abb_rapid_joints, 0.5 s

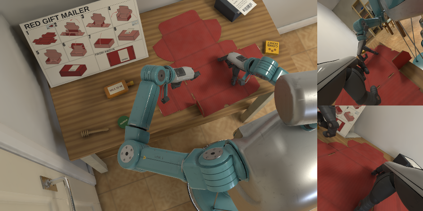R joints 10 13 -34 117 0 -74 42, 420 -63 792, 0 25 -97, 100 2 0, 73, tips 15 -13 123, 15 106 124, 6 44 75. L joints 42 41 -45 101 86 -69 -53, 428 128 849, 0 -13 -99, 0 99 -13, 25, tips 16 -19 107, 17 -75 108, 6 -43 74. Torso joints 299. Base. Camera 41 438 2139, 26 -13 -96, -42 -91 1
T_ROB_R: MoveAbsJ [10.1,12.7,-33.8,116.9,-0.1,-74.2,42.0], vmax, fine, tool0;
T_ROB_R: g_MoveTo 72.7;
T_ROB_R: Set_thumb [15.0,-13.0,122.7];
T_ROB_R: Set_index [15.3,105.7,123.6];
T_ROB_R: Set_middle [6.1,43.6,74.7];
T_ROB_L: MoveAbsJ [41.8,40.7,-45.1,100.9,86.2,-69.0,-53.2], vmax, fine, tool0;
T_ROB_L: g_MoveTo 25.3;
T_ROB_L: Set_thumb [16.5,-18.8,106.7];
T_ROB_L: Set_index [16.8,-74.6,107.7];
T_ROB_L: Set_middle [6.2,-43.5,74.1];
Set_torso [298.9];
Set_base [0.0,0.0,0.0];

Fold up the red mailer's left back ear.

T_ROB_R: MoveAbsJ [9.0,12.5,-34.4,114.8,-1.9,-71.5,42.8], vmax, fine, tool0;
T_ROB_R: g_MoveTo 57.8;
T_ROB_R: Set_thumb [18.1,2.0,126.6];
T_ROB_R: Set_index [15.0,108.4,122.1];
T_ROB_R: Set_middle [6.2,43.6,74.6];
T_ROB_L: MoveAbsJ [49.8,30.8,-45.9,71.1,88.3,-72.5,-72.3], vmax, fine, tool0;
T_ROB_L: Set_thumb [16.2,-18.4,106.8];
T_ROB_L: Set_index [16.8,-74.7,107.8];
T_ROB_L: Set_middle [6.2,-43.5,74.2];
Set_torso [298.0];
Set_base [-0.1,-0.1,0.0];
